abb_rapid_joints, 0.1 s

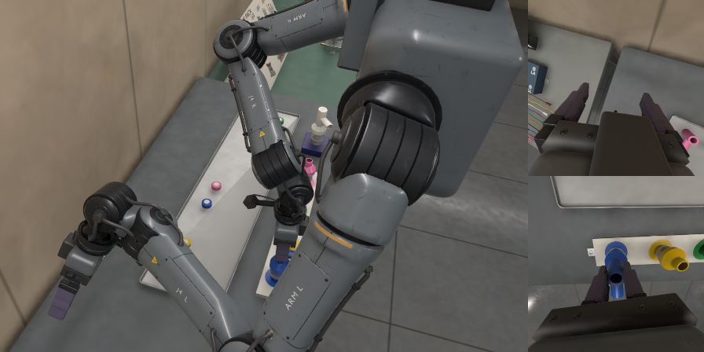R joints 66 -3 -124 112 -68 -34 18, 157 1 124, 0 0 -100, 14 -99 0, 28. L joints 12 29 -34 106 32 -95 8, 502 298 221, 33 35 -88, 16 -94 -31, 94. Torso joints 651. Base. Camera 100 701 1010, 12 -72 -68, -96 -25 9
T_ROB_R: MoveAbsJ [66.1,-3.1,-124.1,112.2,-68.2,-34.2,17.6], vmax, fine, tool0;
T_ROB_R: g_MoveTo 27.6;
T_ROB_L: MoveAbsJ [11.8,29.4,-34.2,105.9,32.3,-94.9,8.4], vmax, fine, tool0;
T_ROB_L: g_MoveTo 94.0;
Set_torso [651.0];
Set_base [0.0,0.0,0.0];

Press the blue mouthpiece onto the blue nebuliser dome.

T_ROB_R: MoveAbsJ [66.0,-3.0,-124.3,112.1,-67.9,-34.4,17.4], vmax, fine, tool0;
T_ROB_R: g_MoveTo 52.6;
T_ROB_L: MoveAbsJ [11.8,29.4,-34.2,106.0,32.2,-94.9,8.4], vmax, fine, tool0;
Set_base [-0.1,0.0,0.0];
